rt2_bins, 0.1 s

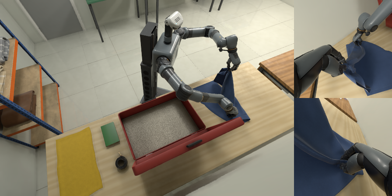R 696 -262 22, -1 0 -100, 93 37 -1, 0, tips 16 43 122, 24 57 125, 6 57 124, -13 52 121. L 582 3 261, 0 0 -100, -78 62 0, 0, tips 18 -45 120, 25 -60 125, 6 -59 125, -13 -53 121. Base. Camera 300 -1006 1172, -23 48 -85, 93 37 -4

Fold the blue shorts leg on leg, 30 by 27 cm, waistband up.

0 125 121 128 128 128 126 255 128 128 128 128 128 128 128 128 128 128 128 128 127 122 128 128 128 126 255 128 128 128 128 128 128 128 128 128 128 128 128 129 128 131
